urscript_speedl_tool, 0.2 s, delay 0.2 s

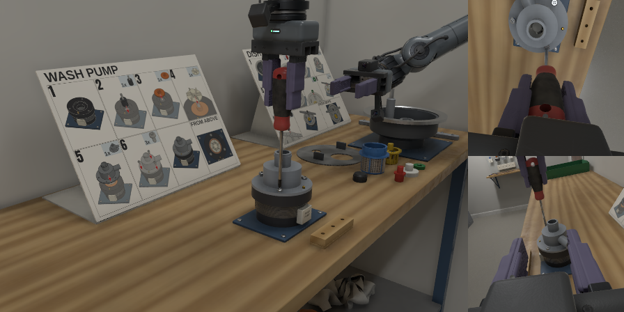R 235 158 941, -64 6 -77, -77 0 64, 46. L 79 139 726, 0 100 0, 75 0 -66, 33. Base. Camera 374, 0 31 95, 100 0 0

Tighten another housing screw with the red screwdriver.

speedl(in_tool([0.000, 0.000, 0.000, 0.00, 0.00, 0.00]), a=5) # right
rq_move(131) # right
speedl(in_tool([0.000, -0.004, 0.013, 0.00, 0.00, 1.45]), a=5) # left
rq_move(255) # left
set_base([0.000, 0.000, 0.00])
